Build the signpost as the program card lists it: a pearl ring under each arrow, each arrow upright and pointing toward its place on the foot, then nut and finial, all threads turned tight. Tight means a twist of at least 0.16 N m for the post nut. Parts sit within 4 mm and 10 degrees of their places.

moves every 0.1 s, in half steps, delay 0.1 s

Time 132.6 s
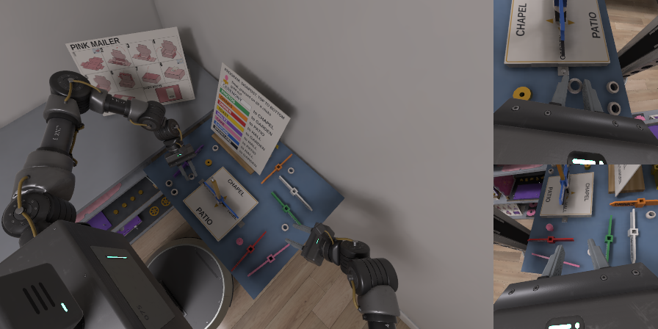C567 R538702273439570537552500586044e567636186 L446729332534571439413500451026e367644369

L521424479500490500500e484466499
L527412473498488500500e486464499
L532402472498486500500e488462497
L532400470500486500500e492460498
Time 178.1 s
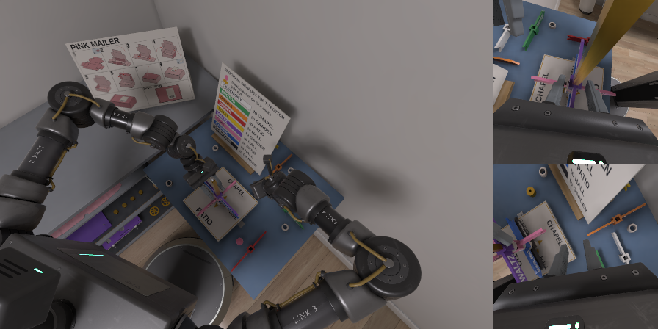C567 R516706321480589541590500543030e565621247 L475705309549571449428500431039e380634352

R577544552520530507500 L464478534
R583548554522532507505 L454484542
R585548557522532505500e511556487 L443492553
R585546557522532503505e504550498 L431500562
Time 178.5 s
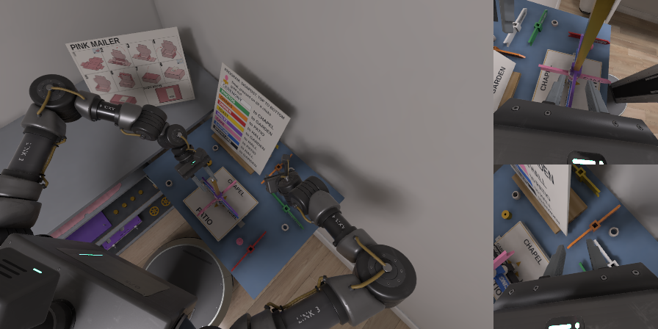C567 R532716332486582556597500524041e568632244 L467700316549571449428500431039e369631353

R579542554522530501500 L422504566
R572538548520528501500 L420502568
R556530535516522501500 L422504568
R541522524510516501500 L422504568e440486495
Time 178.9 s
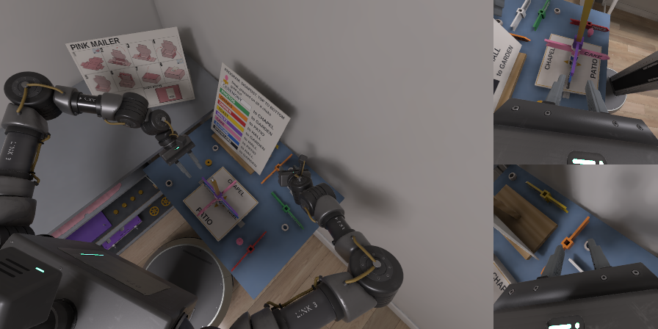C567 R547724342497573568600500504046e568642244 L451701330549571449428500430039e355630353

R521510513506508500500 L422504568e446484493
R504502506504504500503 L422502566
L429504560
L437502555
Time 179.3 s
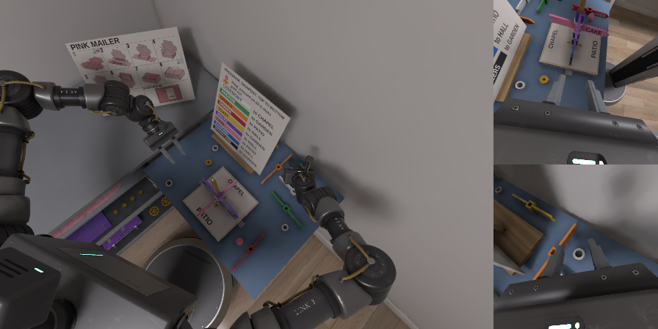C567 R551726344501571571600501498046e568644244 L435702344550571449428500430039e344627351

L454504542500500502500
L466502530
L483500515
hold
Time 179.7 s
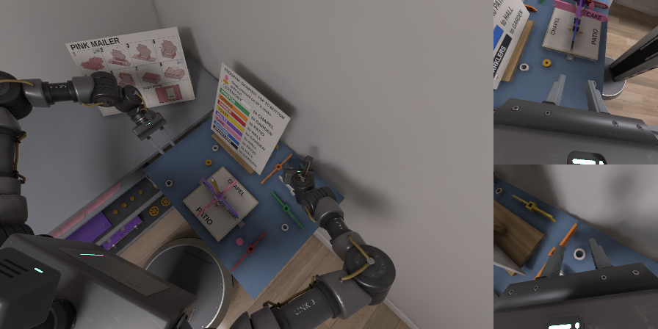C567 R551726345501571571600501498049e568644244 L426702351549571449428500430039e341626350

L500500500
hold
hold
R500514500
R500528500
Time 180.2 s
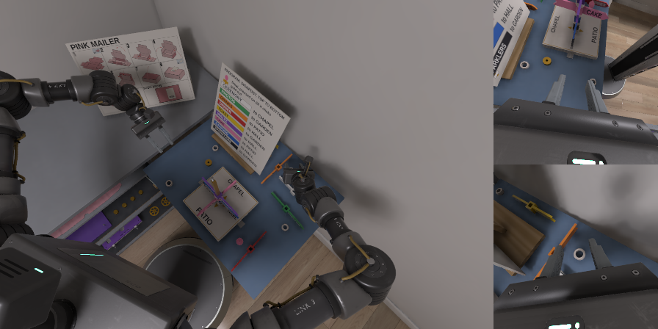C567 R551727345501570571600500498049e568644245 L425702352549571449428500431039e341626350

R500538500
R502540500
R500536500
R500532500
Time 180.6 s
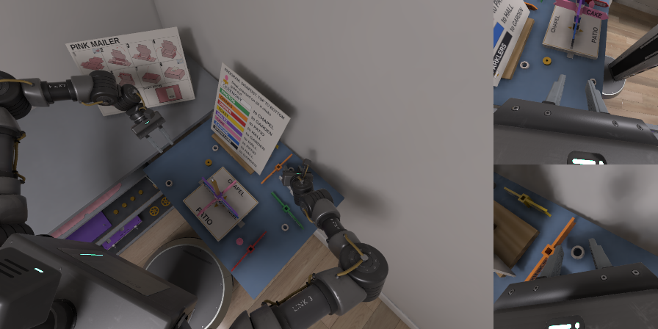C567 R551735345501571571600501498049e567649246 L425702352549571449428500431039e341626350

R498518500
hold
hold
R500500500500500500460
R500500500500500500460
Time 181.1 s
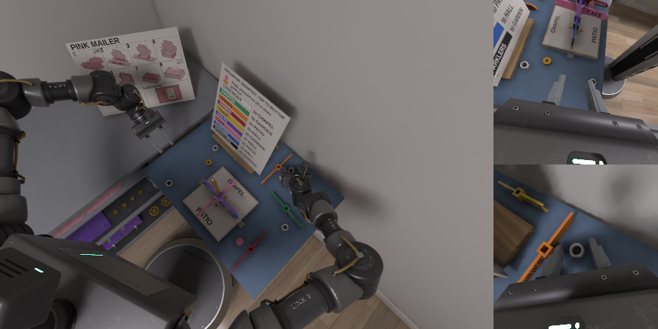C567 R551737345501570571600501498049e566651247 L425702352549571449428500431039e341626350

R500500500500500500460
R500500500500500500461
hold
hold
